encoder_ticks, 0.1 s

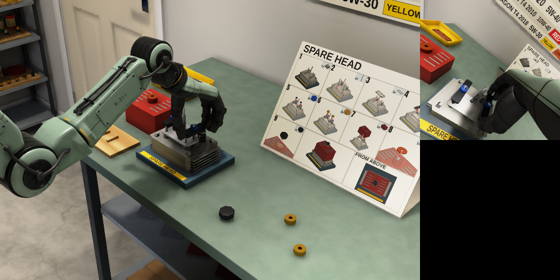R joints 5 21 93 -5 -77 5, 714 -57 121, 0 -2 -100, 98 -20 1, 59, tips 20 15 149, 27 96 151, 5 91 150, -16 88 146. Torso joints 752. Base. Camera -167 -759 785, 68 51 -53, 59 -80 0
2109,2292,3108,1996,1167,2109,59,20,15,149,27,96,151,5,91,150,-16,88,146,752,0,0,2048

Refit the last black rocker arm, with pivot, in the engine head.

2109,2290,3105,1995,1174,2109,45,21,20,149,27,89,150,5,91,150,-16,88,146,752,0,0,2048
